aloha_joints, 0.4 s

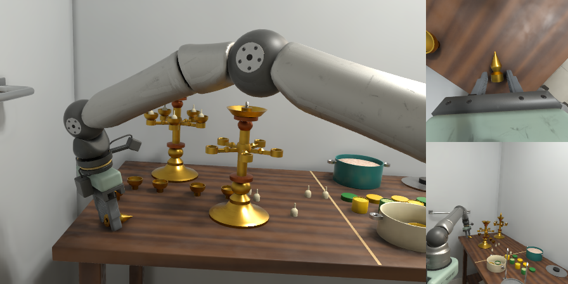R joints -14 68 12 49 -25 70 -59, 706 177 15, -1 -23 -97, -100 3 0, 42. Torso joints 480. Base. Camera -4 566 376, 71 -67 -23, -68 -73 5
[-0.242, 1.187, 0.214, 0.859, -0.441, 1.221, -1.029, 0.38, 0.480, 0.000, 0.000, 0.000]

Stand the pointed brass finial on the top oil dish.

[-0.120, 1.136, 0.318, 0.973, -0.347, 1.085, -1.111, 0.38, 0.480, 0.000, 0.000, 0.000]
